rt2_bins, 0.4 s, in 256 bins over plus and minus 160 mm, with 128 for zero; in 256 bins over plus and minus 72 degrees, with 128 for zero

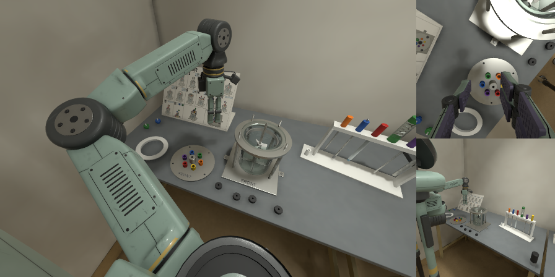R 677 190 1014, -1 0 -100, -85 -53 1, 44. Base. Head 22 45. Camera 232 30 1351, 66 26 -70, 37 -93 0

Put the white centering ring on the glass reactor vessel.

0 124 201 102 128 128 129 162 128 128 128 128 128
